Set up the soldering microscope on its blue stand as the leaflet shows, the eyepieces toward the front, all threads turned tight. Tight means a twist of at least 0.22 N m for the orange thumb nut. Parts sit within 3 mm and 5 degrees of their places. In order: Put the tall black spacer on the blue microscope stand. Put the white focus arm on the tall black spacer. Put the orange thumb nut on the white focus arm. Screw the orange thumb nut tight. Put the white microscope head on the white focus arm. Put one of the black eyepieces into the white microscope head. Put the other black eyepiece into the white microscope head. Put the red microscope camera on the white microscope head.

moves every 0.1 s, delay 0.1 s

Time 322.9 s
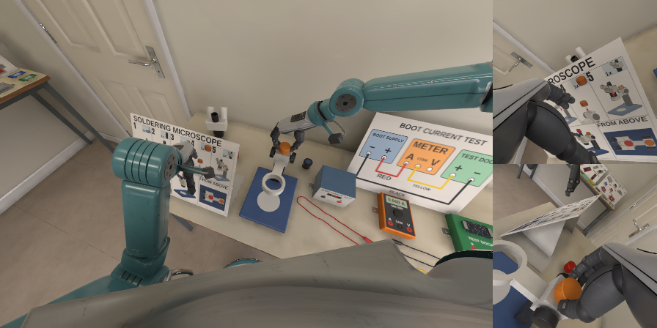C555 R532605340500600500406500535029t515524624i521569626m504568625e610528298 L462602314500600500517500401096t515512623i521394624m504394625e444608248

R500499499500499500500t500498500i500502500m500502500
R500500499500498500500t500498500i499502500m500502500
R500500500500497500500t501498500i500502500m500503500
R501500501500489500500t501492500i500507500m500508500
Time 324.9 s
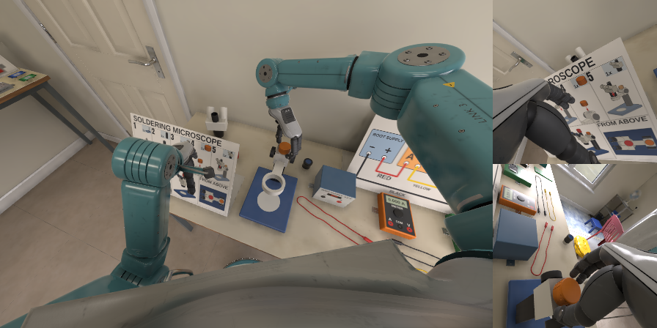C555 R532605340499600499553500415050t515514624i521579625m504579626e567538318 L462602313500600500517500401096t515512623i521394624m504394625e444608248

R500500501
hold
R500501500500500500500
hold
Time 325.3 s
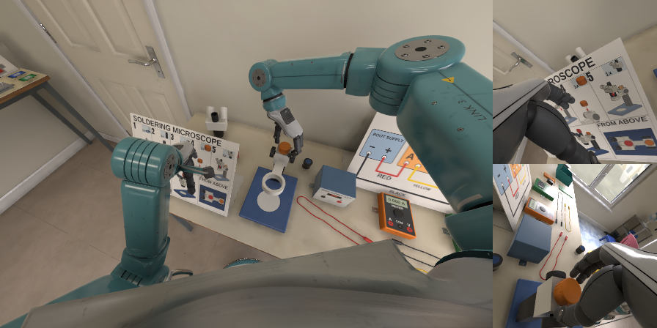C555 R532605340500600500563500423050t515514624i521579625m504579626e566536318 L462601313500600500517500401096t515512623i521394624m504394625e444608249

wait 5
R500501500500501500500t500505500i500496500m500495499
Rt500511500i500490500m500489499
R500501500500502500500t500513500i500488500m500488500
R500500500500504500500t500511500i500489500m500490500
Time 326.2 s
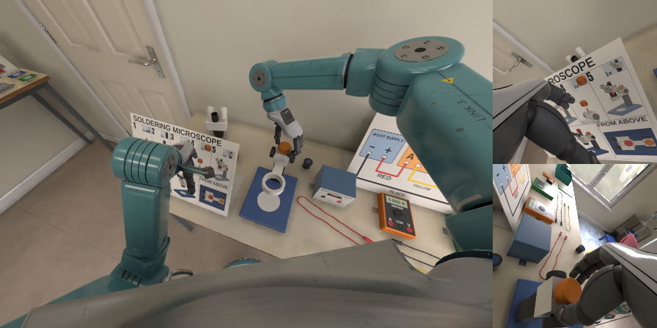C555 R532605340500600500563500422042t515518624i521575625m504574625e566537318 L462601313500600500517500401096t515512623i521394624m504394625e444608249

R500500500500513500500t501505499i500499500m500501500
R500500500500523500500t502515496i499493498m500499498
R500500500500524500500t503526491i499486495m500495497
R500500500500520500500t503526491i499485495
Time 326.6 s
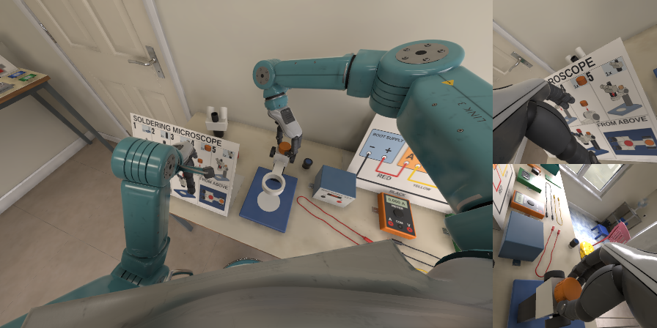C555 R532605340500600500548500412032t515523625i521570625m504569625e567538318 L462601313500600500517500401096t515512623i521394624m504394625e444608249

R500500499500517500500t503528491i499481495m500490498e506498499
R500499499500517500500i499481495
R500499499500516500500
R500500500500516500500t504528491
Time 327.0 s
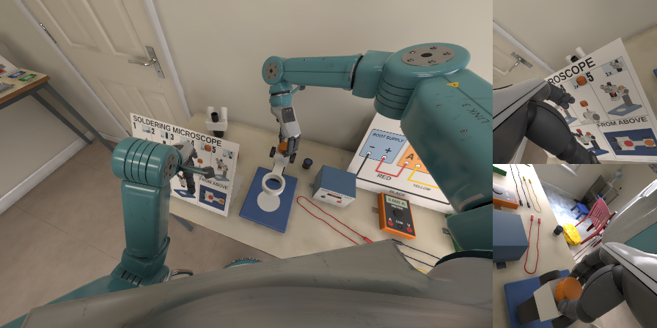C555 R532605341500600500523500403029t514524624i521569625m504568625e570538317 L462602314500600500517500401096t515512623i521394624m504394625e444608248

R500500500500516500500
R500500500500517501500
R500500500501517500500
R500500500501516500500
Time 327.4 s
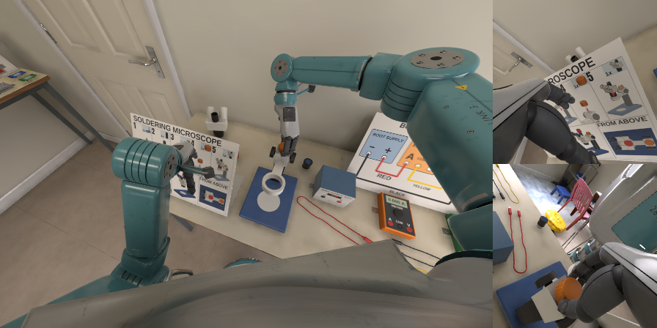C555 R532605341500600500503500400029t514524624i521569625m504567625e574540317 L462602314500600500517500401096t515512623i521394624m504394625e444608248

R500500500500516500500
R500500500500517500500
R500500500500517500500e512497497
R500500500500516500500
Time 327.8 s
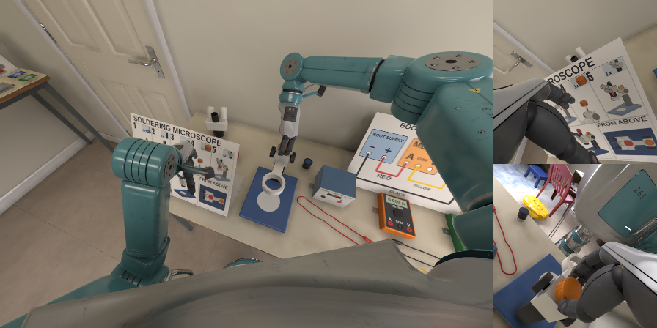C555 R532605341500600500479500402029t514524624i521569625m504568625e579540316 L462602314500600500517500401096t515512623i521394624m504394625e444608248

R500500500500516500500
R500500500500517501500
R500500500500517501500
R500500500500516500500
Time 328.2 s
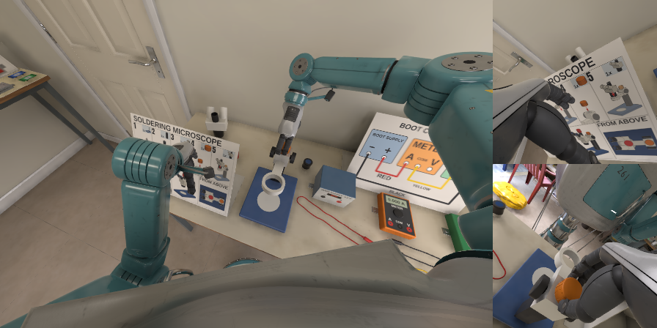C555 R532605341500600500454500411029t514524624i521568625m504568625e585540314 L462602314500600500517500401096t515512623i521394624m504394625e444608248

R499500500500516500500
R499500500501517500500
R500500500501517500500
R500500500500517500500e513494494
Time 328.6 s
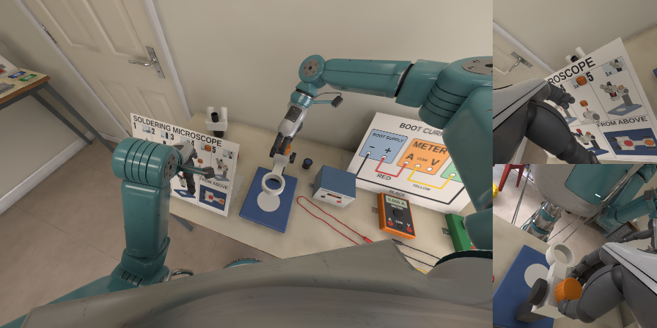C555 R532605340500600500435500424029t514524624i521568625m504568625e591540311 L462602314500600500517500401096t515512623i521394624m504394625e444608248

R499500501500517500500
R499500501500516500500
R500500501500512500500t507528491
R500500501500508500500
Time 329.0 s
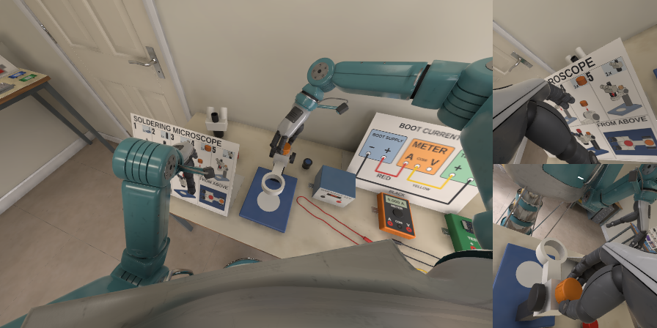C555 R532606341500600500419500442029t512524624i522568625m504568625e596539309 L462602314500600500517500401096t515512623i521394624m504394625e444608248

R499500501500506500500
R500500501500506500500
R500500501501506500500t509529491
R499500501501506500500
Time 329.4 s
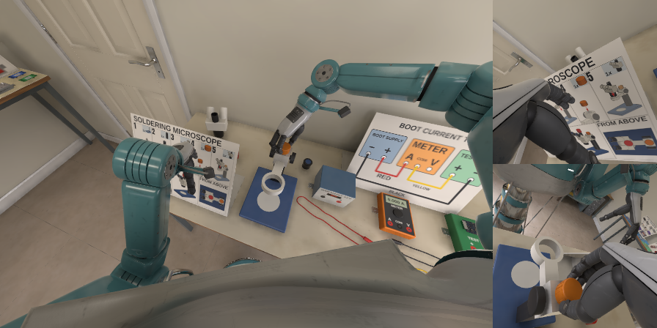C555 R532606340500600499414500450029t512524624i522568625m504568625e598539308 L462602314500600500517500401096t515512623i521394624m504394625e444608248

R500500500500500500500
hold
hold
hold
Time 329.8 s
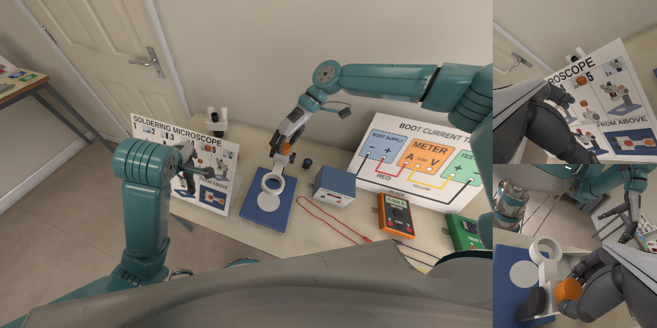C555 R532606340500600500413500451029t513524624i522568625m504568625e599539307 L462602314500600500517500401096t515512623i521394624m504394625e444608248

hold
R500500500500506500500
R500500500500511500500t509528491
R500500500500514500500
R500500500500515500500
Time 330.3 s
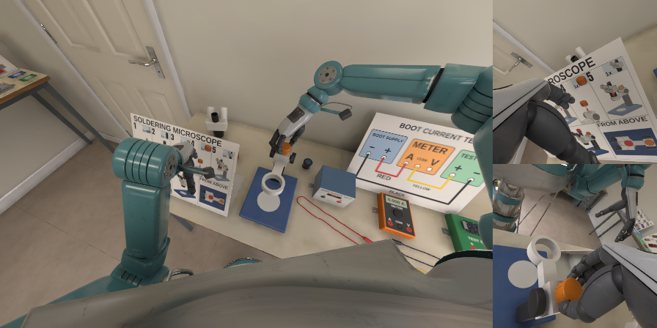C555 R532606340500600500410500457029t512524624i522568625m504568625e601539306 L462602314500600500517500401096t515512623i521394624m504394625e444608248

R500500500500515500500
R500500500500514500500
R500500501500509500500t512527491i498484494m500491496
hold
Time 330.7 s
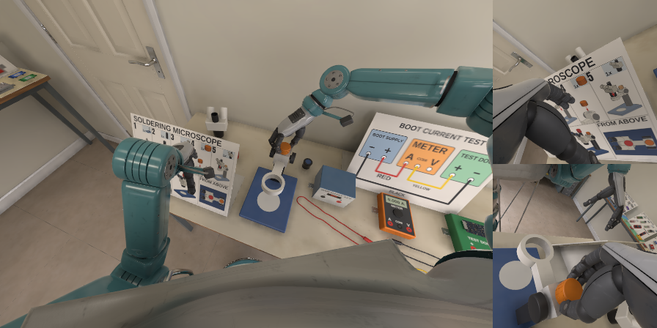C555 R532606340500600500404500473029t511524624i522568625m504568625e605538304 L462602314500600500517500401096t515512623i521394624m504394625e444608248

hold
Rt514528491i498483495
hold
Rt507515497i499491498m500495499 L494498504500502500500t500495501i500505501m500506500e491498505
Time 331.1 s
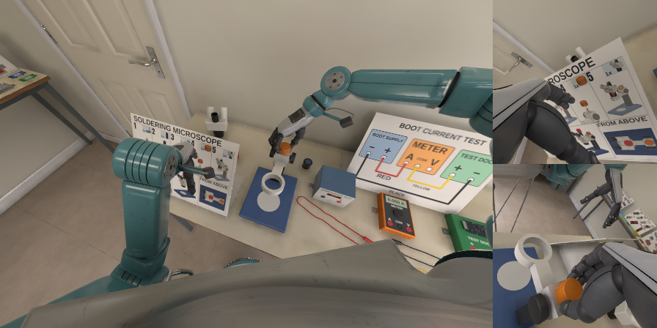C555 R532606340500600500403500477029t512524624i522568625m504568625e605538303 L462602314500600500517500401096t515512623i521394624m504394625e444608248

R500499501t499500500i500500499m500499500 L484494512500506500500t500489501i500511501m500511500e474494514
Rt499499500i500501500m500501500 L472490521500511500500t500489501i500512501m500512500e456488522
R500498501t499499500i500501500m500502500 L464486527500516500500t500488500i500512500m500512500e442481524
R500496501t500498500i500502500m500502500 L459484529500519500500t500488500i500511500m500512500e438475521
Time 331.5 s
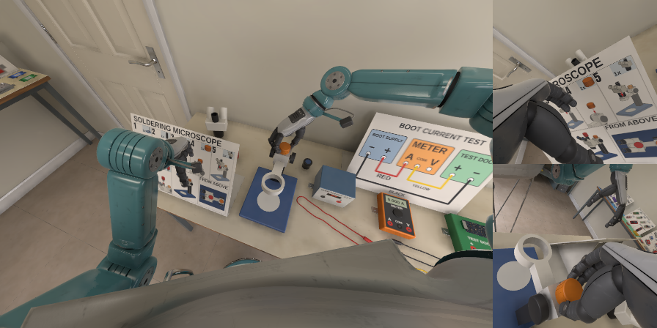C555 R532606340500600500403500478032t511523624i522569625m504570625e605538303 L456600318500600500509500400083t515503624i521405626m504404625e434606253

R500494501t500498500i500502500m500502500 L456483529500520499500t500488500i500511500m500512500e448475516
R500488500t502491500i499509500m500508500e501491499 L454483525500520499500t500497500i500501500m500503500e458476511
R500481499t503487500i499515500m500513500 L452482519501519499500t500490500i500505500m500503500e457474505
R500469499i499513500m500512500 L450481510501514500500t500499500i500502500m500502500e457474499
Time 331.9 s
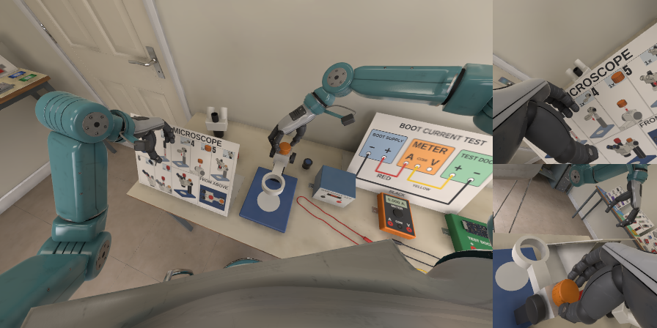C555 R532603340500600500402500478039t511519624i522573625m504573625e605536303 L438593329500600499481499402059t515490624i521416626m504416625e412596261

R500458499t502494500i500506500 L449482501500508500500t500496500i500504500m500505500e457474492
R500455500 L450483493t500497500i500502500m500502500e461478486
R500461500 L450483487500501500500t501482498i500511499m500505499e461478478
R500474500 L452484483t500499500i500502500m500502500e467480476
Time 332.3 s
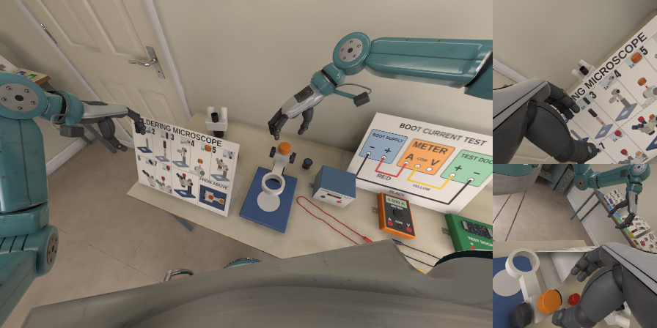C555 R532587340500600500402500478061t514509624i521585625m504585625e607529301 L417585331500600500467500406052t515486624i521419626m504419625e395585258

R500488500 L455485482t500493499i500506499m500505499
L461487483t499508500i500496500m500500501
L469489487500500500500m500499500e481485482
L479493491e484486484
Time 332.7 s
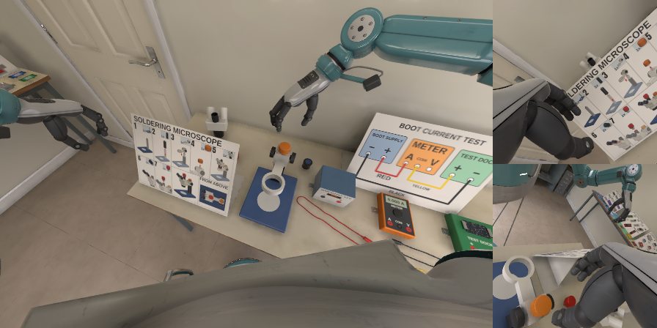C555 R532581340500600500402500478061t515509624i521585625m504585625e607527301 L399579324500600500467500406040t515479624i521425625m504423625e384578249

Le491492491
L498500499
hold
hold
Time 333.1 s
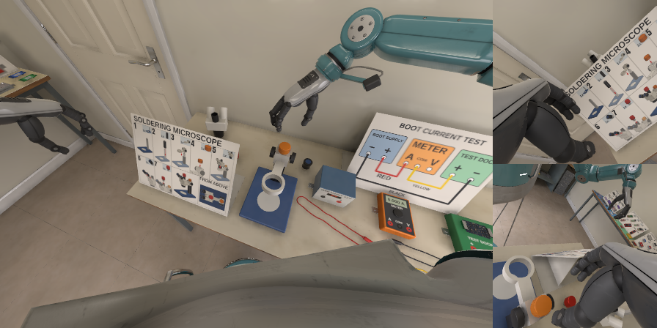C555 R532581340500600500402500479061t515509624i521585625m504585625e607527301 L393577321500600500467500406048t515485624i521421625m504421625e379574245

hold
B500502494
B501506484
L500500500 B502511472
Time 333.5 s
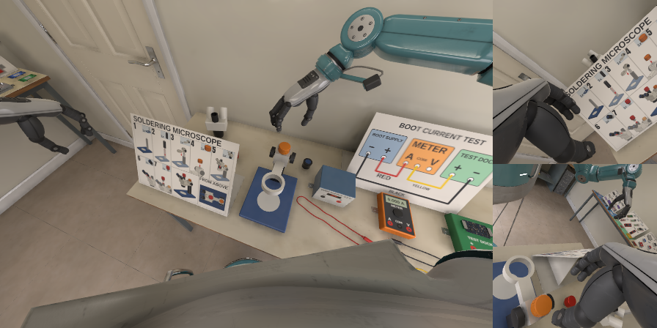C555 R532580340500600500402500478061t515509624i521585625m504585625e607527301 L393577321500600500467500406048t515485624i521421625m504421625e379574245

B503516462
B504520452
B504523443
B505525436
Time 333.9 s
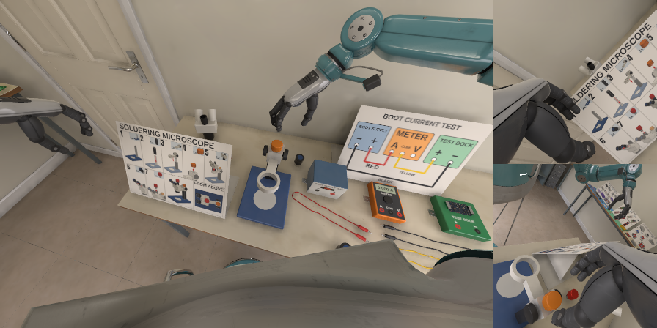C555 R532580340500600500402500478061t515509624i521585625m504585625e607527301 L393577321500600500467500406048t515485624i521421625m504421625e379574245

B506527430
B506529426
B506530423
B507531422
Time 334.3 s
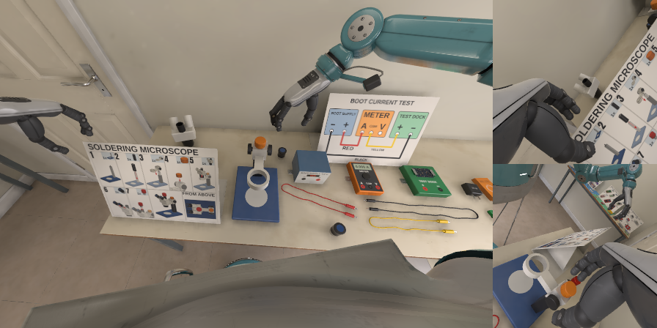C555 R532581340500600500402500479061t515509624i521585625m504585625e607527301 L393577321500600500467500406048t515485624i521421625m504421625e379574245

B507530423
B507529426
B506527430
B505525436
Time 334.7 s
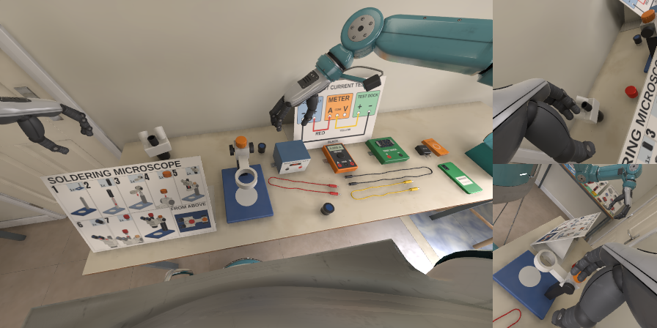C555 R532581340500600500402500479061t515509624i521585625m504585625e607527301 L393577321500600500467500406048t515485624i521421625m504421625e379574245

B504522444
B503519453
B503515462
B502511472
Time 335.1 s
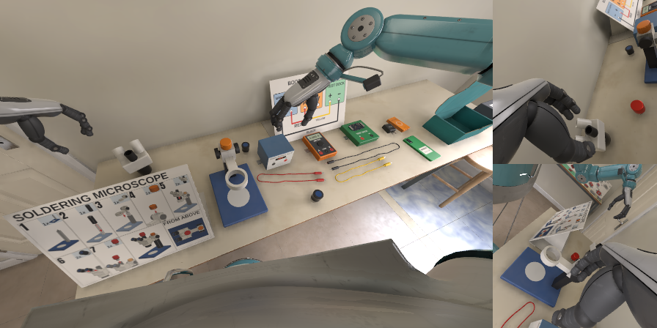C555 R532581340500600500402500479061t515509624i521585625m504585625e607527301 L393577321500600500467500406048t515485624i521421625m504421625e379574245

B501507483
hold
hold
hold
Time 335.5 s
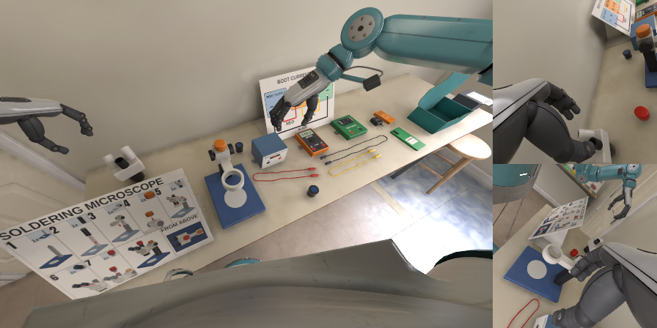C555 R532581340500600500402500478061t515509624i521585625m504585625e607527301 L393577321500600500467500406048t515485624i521421625m504421625e379574245

hold
hold
hold
R499504500e502521502 L500504500e496499497
R499512500e503550504 L500512501e491501493
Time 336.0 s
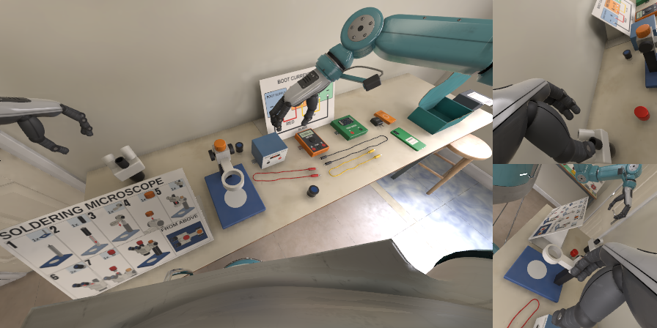C555 R532581340500600500402500478061t515509624i521585625m504585625e607527301 L393577321500600500467500406048t515485624i521421625m504421625e379574245

R501521500e501569505 L500520501e488505491
R501522501e497569504 L500522501e488508492
R500518501e494561504 L500518500e489506493
R500510500e491548503 L500510499e490499493
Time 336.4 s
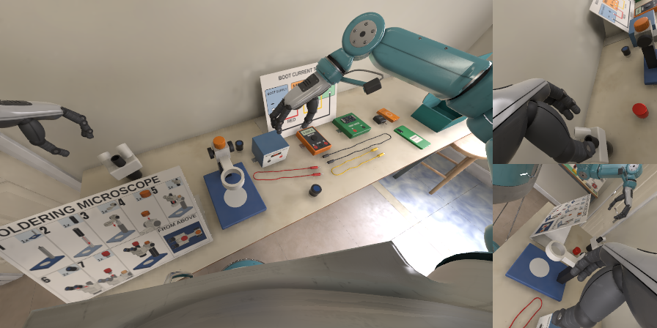C555 R532582338500600499402500478061t515509624i521585625m504585625e607544301 L394578320500600500467500406048t515485624i521421625m504421625e375570240

Re492529502 L500502499e493495494
L500499499
R500499499
hold
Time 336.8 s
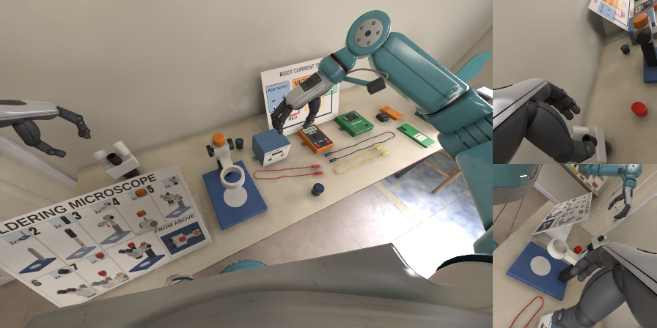C555 R532580337500600500402500479061t515509624i521585625m504585625e605554300 L394577318500600500467500406048t515485624i521421625m504421625e373566236

hold
L495509508500504500500
L490519517500509500500
L486529526500515500500
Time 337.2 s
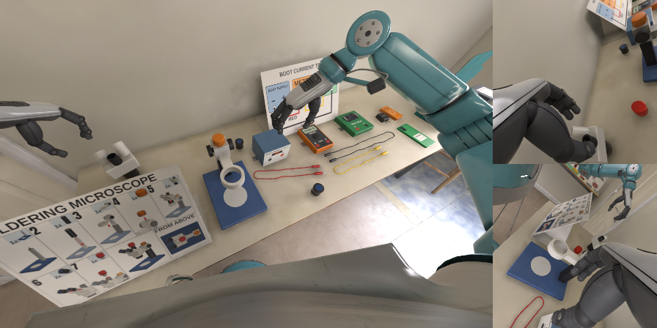C555 R532580337500600500402500479061t515509624i521585625m504585625e605554301 L392579320500600500463500407048t515485624i521421625m504421625e373566237

L483534530500519500500
L482537532500521500500
L483538530500520501500
L488538523501518501500
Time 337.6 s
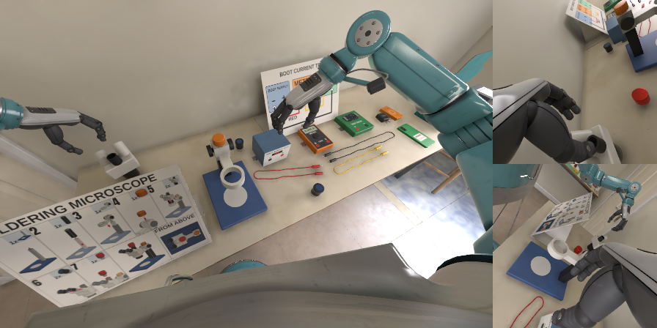C555 R532580337500600500402500478061t515509624i521585625m504585625e605554300 L385593332501600499440500420048t515485624i521421625m504421625e378569248

L492536515501515501500
R500500500 L495530507501510501500
L498521503500505501500
L499512500
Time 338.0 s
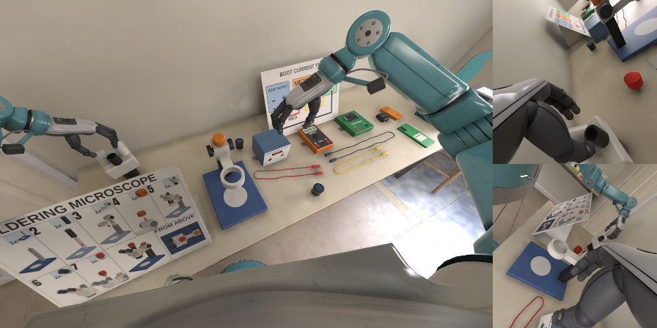C555 R532580337500600500402500478061t515509624i521585625m504585625e605554300 L382607338500600500426500433048t515485624i521421625m504421625e384570258

L500504500
hold
hold
Le497497498
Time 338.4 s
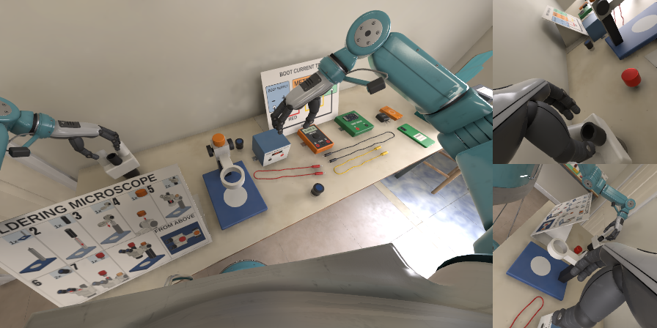C555 R532580337500600500402500478061t515509624i521585625m504585625e605554300 L382609338500600500425500433048t515485624i521421625m504421625e384571259

Le493491496
L500499500e490487495
Le490485495
Le490485496
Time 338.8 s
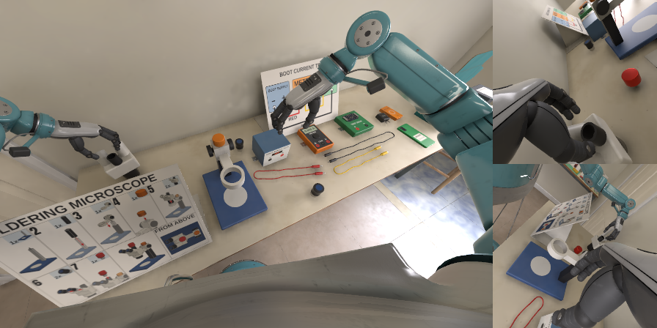C555 R532580337500600500402500478061t515509624i521585625m504585625e605554300 L382609338500600500426499433048t515485624i521421625m504421625e382568257

Le491485496
Le492485497
Le493485498
L500500500e494485499
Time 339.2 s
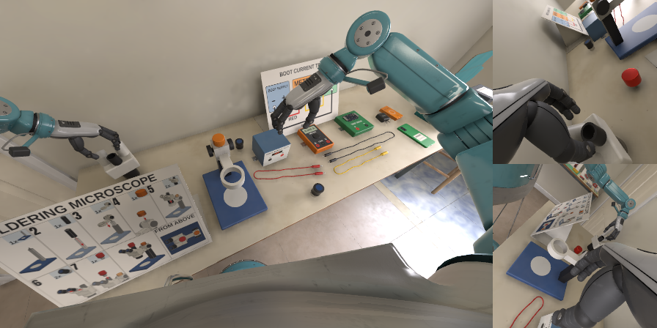C555 R532580337500600500402500478061t515509624i521585625m504585625e605554300 L382609338500600499426499433048t515485624i521421625m504421625e378561256

Le497491499
hold
hold
hold
L500512501
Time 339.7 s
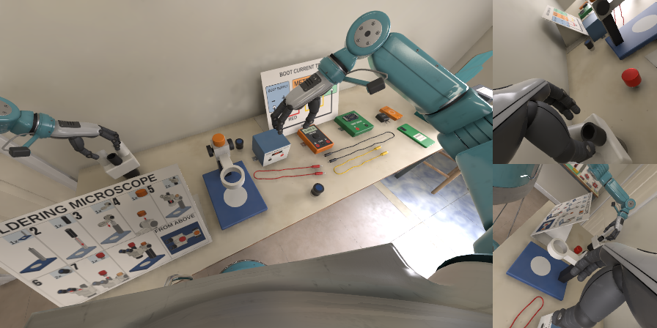C555 R532580337500600500402500478061t515509624i521585625m504585625e605554300 L382609338500600500426500433048t515485624i521421625m504421625e377557256

L500522501
L500525500
L499520500
L500512500
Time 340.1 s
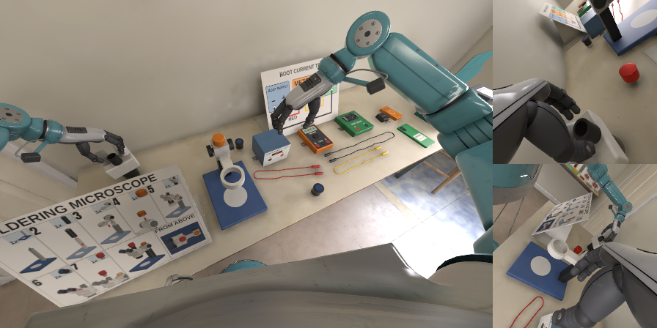C555 R532581337500600500402500478061t515509624i521585625m504585625e605554300 L382616338500600499426500433048t515485624i521421625m504421625e378560256

hold
hold
hold
Lt500497500i500503500m500502500
Lt500492500i500508500m500508500
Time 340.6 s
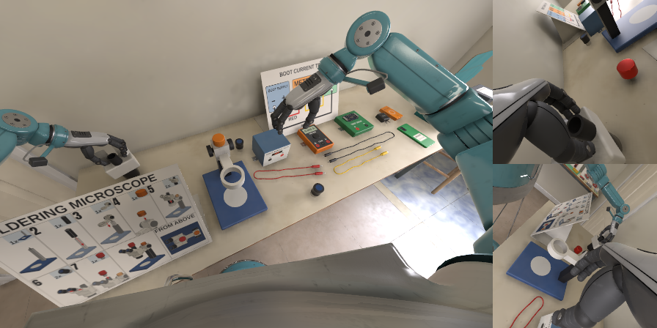C555 R532580337500600500402500478061t515509624i521585625m504585625e605554300 L382619338500600500426500433048t515485624i521421625m504421625e379562257

Lt500488500i500512500m500512500
Lt500489500i500512500m500512500
Lt500491500i500505500m500507500
Lt500504500i500499500m500505500
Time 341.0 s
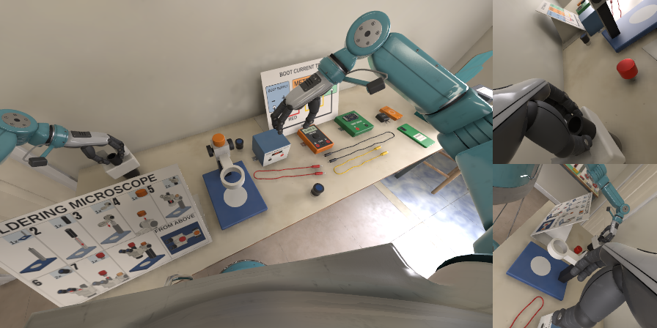C555 R532580337500600500402500478061t515509624i521585625m504585625e605554300 L382619338500600500426500433027t515475624i521433626m504433625e379562257

Lt501498499i500503499m500501499
Lt501490498i500509498m500503499
Lt501485497i500510498
Lm500503499
Lt501486497i499510498m500505499
Lt501487497
hold
Lt501486496i499510497
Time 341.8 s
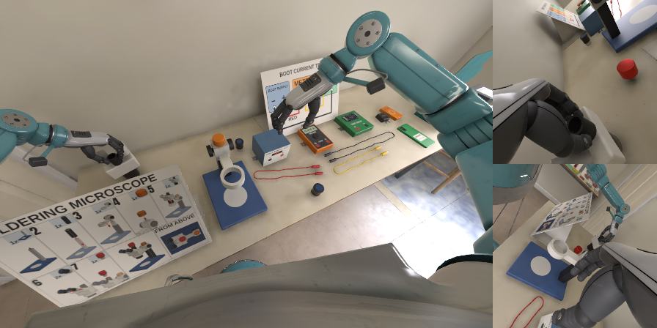C555 R532580337500600500402500478061t515509624i521585625m504585625e605554300 L382619338500600500426500433025t515475624i521434626m504435625e379562257

hold
Lt501485496
L500500500500499500500t501484496i500511497
L500500500500496500500m500504498
L500500501501492500500
L501500502501487500500
L501500502500485500500e492496488
